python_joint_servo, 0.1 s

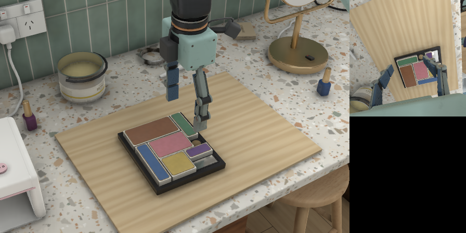R joints -33 44 -22 92 21 48 80, 546 167 75, -1 0 -100, -97 -22 1, 97. Torso joints 355. Camera -165 407 682, 73 -22 -64, -28 -96 2
arm.servo_j([-0.581, 0.774, -0.385, 1.599, 0.363, 0.846, 1.395])
arm.gripper.move(0.097)
torso.move(0.355)

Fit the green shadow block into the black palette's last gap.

arm.servo_j([-0.636, 0.685, -0.413, 1.635, 0.331, 0.900, 1.442])
arm.gripper.move(0.131)
